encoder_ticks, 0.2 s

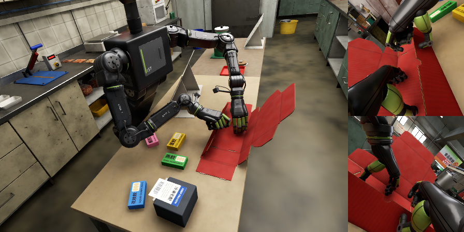R joints 21 19 -60 113 -20 -71 57, 448 0 838, 37 7 -93, 91 17 38, 27, tips 16 18 106, 16 76 107, 6 43 74, -10 40 66, -22 39 60. L joints 72 41 -104 94 75 -29 -3, 475 103 797, 1 0 -100, -51 86 0, 72, tips 15 -3 124, 21 -91 125, 4 -90 125, -13 -92 122, -27 -93 108. Torso joints 438. Base. Camera 782 -686 1455, -55 62 -56, 80 59 -14
2286,2260,1370,3335,1824,1241,2692,27,16,18,106,16,76,107,6,43,74,-10,40,66,-22,39,60,2869,2519,868,3118,2903,1719,2017,72,15,-3,124,21,-91,125,4,-90,125,-13,-92,122,-27,-93,108,438,0,0,2048

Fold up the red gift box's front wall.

2315,2240,1383,3268,1875,1262,2678,25,16,19,105,16,76,108,6,44,74,-11,40,66,-21,39,59,2856,2513,862,3103,2911,1728,2000,76,14,-5,125,21,-90,125,4,-101,126,-13,-92,122,-27,-93,108,437,0,0,2048
